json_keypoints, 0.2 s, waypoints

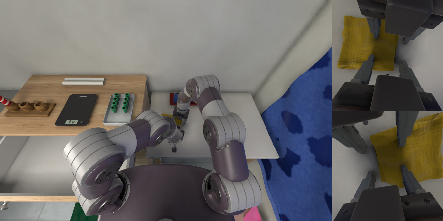R 485 -84 19, -8 8 -99, 28 96 5, 64. L 413 -64 25, 55 -11 -82, -28 -96 -6, 62. Base. Head 0 55. Camera 16 -1 823, 57 0 -82, 0 -100 0
{"right": {"points": [494.5, -93.5, 138.0, 473.0, -124.7, 16.6, 496.4, -44.1, 20.8]}, "left": {"points": [346.6, -51.1, 124.5, 401.8, -103.1, 22.8, 424.7, -24.7, 28.1]}, "base": [0.0, 0.0, 0.000], "head": [0.001, 0.961]}

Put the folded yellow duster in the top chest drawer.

{"right": {"points": [493.4, -93.2, 131.4, 472.3, -124.5, 10.0, 495.7, -43.8, 14.3]}, "left": {"points": [346.2, -50.5, 118.1, 401.3, -102.8, 16.6, 424.3, -24.3, 21.7]}, "base": [-0.3, 0.1, 0.000], "head": [0.003, 0.961]}
